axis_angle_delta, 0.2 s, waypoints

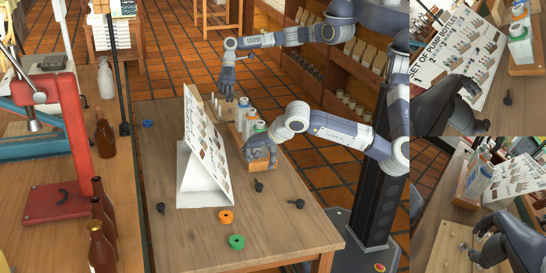R 470 -386 83, 0 0 -100, 35 94 0, 30, tips 15 24 124, 24 69 125, 6 69 125, -10 40 66, -21 39 60. L 537 217 145, 0 0 -100, -64 77 0, 57, tips 15 -11 124, 24 -83 126, 7 -83 126, -10 -40 66, -21 -39 60. Base. Camera 908 1175 861, -17 -84 -52, -98 21 -2

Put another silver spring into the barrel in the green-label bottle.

right position: 0.0 0.0 -0.9; rotation: -0.82 -0.34 0.46 0.3; gripper: 3.0; thumb: 0.0 0.0 0.0; index: 0.0 -0.1 0.0; middle: 0.0 0.0 0.0; ring: 0.0 0.0 0.0; little: 0.0 0.0 0.0
left position: 0.0 0.1 0.0; rotation: -1.00 0.01 -0.03 0.1; gripper: 5.8; thumb: 0.0 0.1 0.0; index: 0.0 0.0 0.0; ring: 0.0 0.0 -0.1; little: -0.1 0.0 0.0
base: 0.1 0.0 0.0
